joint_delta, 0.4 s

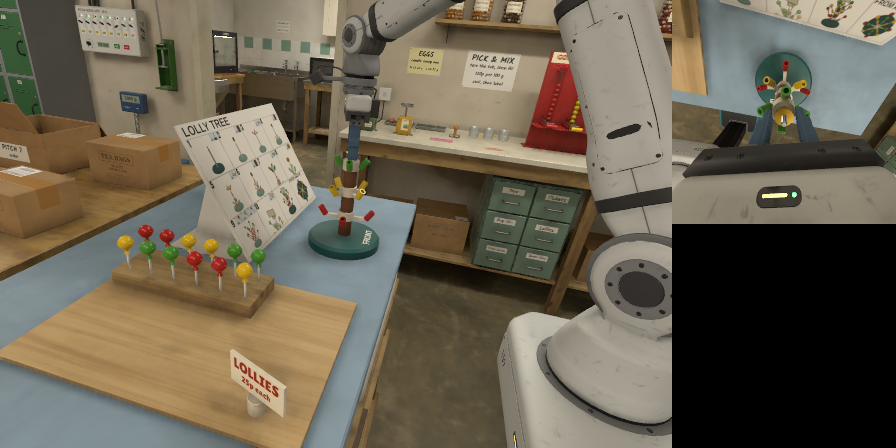R joints 36 24 90 0 65 127, 507 -326 221, 0 -1 -100, 30 -95 1, 33. Torso joints 527. Base. Camera 322 466 421, 23 -88 -42, -95 -29 8

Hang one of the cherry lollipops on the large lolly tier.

R491481465500554509500 B500500500
